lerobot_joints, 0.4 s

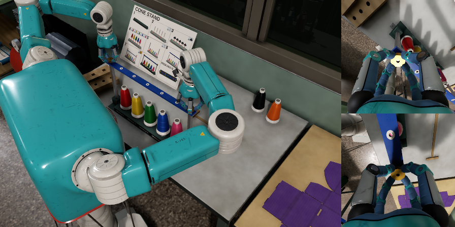R joints 90 32 -68 91 -86 95 -62, 444 -51 271, 0 0 -100, 76 -65 0, 20, tips 0 -17 122, 16 0 122, 0 17 123, -18 0 122. L joints 61 98 -53 130 -77 85 62, 328 378 271, 1 -1 -100, 97 24 1, 20, tips 0 16 122, 16 0 122, 0 -17 122, -17 0 122. Torso joints 502. Base. Camera -66 -719 1116, 37 58 -72, 84 -54 -1
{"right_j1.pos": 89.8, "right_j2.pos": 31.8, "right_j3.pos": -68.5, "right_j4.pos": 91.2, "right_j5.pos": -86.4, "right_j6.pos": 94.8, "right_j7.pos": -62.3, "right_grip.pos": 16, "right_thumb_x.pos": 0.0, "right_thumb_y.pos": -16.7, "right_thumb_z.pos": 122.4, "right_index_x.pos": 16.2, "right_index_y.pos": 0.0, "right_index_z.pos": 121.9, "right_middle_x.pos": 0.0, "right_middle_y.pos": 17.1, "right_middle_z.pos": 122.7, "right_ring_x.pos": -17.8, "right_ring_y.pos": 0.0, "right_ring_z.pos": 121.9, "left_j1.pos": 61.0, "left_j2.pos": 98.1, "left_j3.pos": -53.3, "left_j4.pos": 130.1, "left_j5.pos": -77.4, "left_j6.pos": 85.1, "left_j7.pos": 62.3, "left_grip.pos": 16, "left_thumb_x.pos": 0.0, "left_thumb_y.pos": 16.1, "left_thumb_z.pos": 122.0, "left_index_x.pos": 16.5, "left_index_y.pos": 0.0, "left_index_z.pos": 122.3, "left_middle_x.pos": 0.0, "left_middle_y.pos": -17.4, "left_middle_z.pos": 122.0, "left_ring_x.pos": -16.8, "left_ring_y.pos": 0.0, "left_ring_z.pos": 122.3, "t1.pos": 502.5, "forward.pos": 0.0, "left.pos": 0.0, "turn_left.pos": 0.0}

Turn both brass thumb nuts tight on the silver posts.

{"right_j1.pos": 90.7, "right_j2.pos": 32.1, "right_j3.pos": -69.6, "right_j4.pos": 91.3, "right_j5.pos": -85.6, "right_j6.pos": 94.2, "right_j7.pos": -11.8, "right_grip.pos": 4, "right_thumb_x.pos": 0.0, "right_thumb_y.pos": 4.3, "right_thumb_z.pos": 109.4, "right_index_x.pos": -11.8, "right_index_y.pos": 0.0, "right_index_z.pos": 102.9, "right_middle_x.pos": 0.0, "right_middle_y.pos": -13.9, "right_middle_z.pos": 100.7, "right_ring_x.pos": 11.3, "right_ring_y.pos": 0.0, "right_ring_z.pos": 102.9, "left_j1.pos": 62.0, "left_j2.pos": 98.3, "left_j3.pos": -54.2, "left_j4.pos": 130.2, "left_j5.pos": -77.4, "left_j6.pos": 85.0, "left_j7.pos": 12.0, "left_grip.pos": 4, "left_thumb_x.pos": 0.0, "left_thumb_y.pos": -2.9, "left_thumb_z.pos": 110.0, "left_index_x.pos": -13.6, "left_index_y.pos": 0.0, "left_index_z.pos": 102.3, "left_middle_x.pos": 0.0, "left_middle_y.pos": 11.6, "left_middle_z.pos": 103.0, "left_ring_x.pos": 12.1, "left_ring_y.pos": 0.0, "left_ring_z.pos": 102.3, "t1.pos": 501.9, "forward.pos": -0.1, "left.pos": 0.0, "turn_left.pos": 0.0}
